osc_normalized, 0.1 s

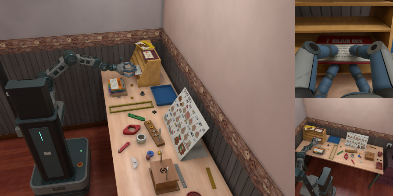R 351 -703 106, 2 -97 -24, -71 15 -68, 38, tips 0 -29 158, 28 0 158, 0 29 157, -29 0 158. Base. Camera -1438 -520 1184, 78 -13 -61, -16 -99 1

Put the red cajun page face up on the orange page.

[0.001, -0.001, 0.002, 0.000, 0.000, 0.000, 0.54, 0.000, 0.016, 0.000, -0.016, 0.000, 0.000, 0.000, -0.017, -0.002, 0.018, 0.000, 0.000, 0.000, 0.000, 0.000]
